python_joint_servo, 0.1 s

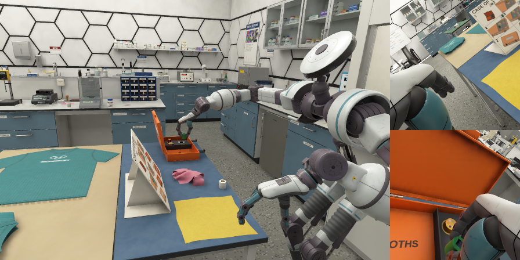R joints 98 85 -78 103 57 -57 55, 687 -616 916, 1 1 -100, 90 -44 0, 20, tips 21 39 152, 29 79 154, 6 79 153. L joints 16 61 23 129 58 -68 18, 590 442 970, 18 -3 -98, -97 14 -18, 119, tips 22 14 152, 30 -130 154, 6 -130 154. Torso joints 422. Base. Camera 931 1057 1445, -18 -94 -28, -98 18 3
right.servo_j([1.708, 1.492, -1.367, 1.799, 0.994, -0.986, 0.960])
right.gripper.move(0.020)
right.move_thumb(0.021, 0.039, 0.152)
right.move_index(0.029, 0.079, 0.154)
right.move_middle(0.006, 0.079, 0.153)
left.servo_j([0.275, 1.062, 0.401, 2.255, 1.011, -1.193, 0.310])
left.gripper.move(0.119)
left.move_thumb(0.022, 0.014, 0.152)
left.move_index(0.030, -0.130, 0.154)
left.move_middle(0.006, -0.130, 0.154)
torso.move(0.422)
base.move(0.000, 0.000, 0.000)

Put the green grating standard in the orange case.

right.servo_j([1.673, 1.495, -1.370, 1.728, 0.997, -0.919, 0.920])
right.gripper.move(0.005)
right.move_thumb(0.025, 0.068, 0.141)
right.move_index(0.029, 0.058, 0.146)
right.move_middle(0.006, 0.070, 0.150)
left.servo_j([0.276, 1.063, 0.400, 2.255, 1.011, -1.193, 0.310])
